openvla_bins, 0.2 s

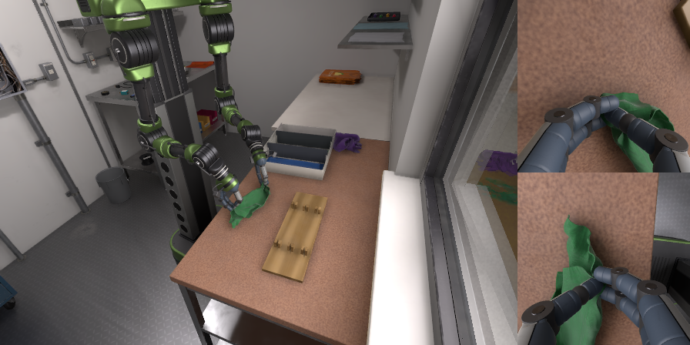R -110 134 1084, 8 83 56, -93 -14 34, 0, tips 0 -9 143, 12 -2 145, -12 1 145. L 26 45 1234, 20 94 27, 24 22 -95, 0, tips 0 9 142, 12 7 142, -12 -1 146. Base. Camera 768, -6 -82 -57

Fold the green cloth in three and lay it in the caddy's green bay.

128 115 116 128 128 128 0 128 128 128 128 128 128 128 128 128 128 128 128 128 128 128 0 128 128 128 128 128 128 128 128 128 128 128 128
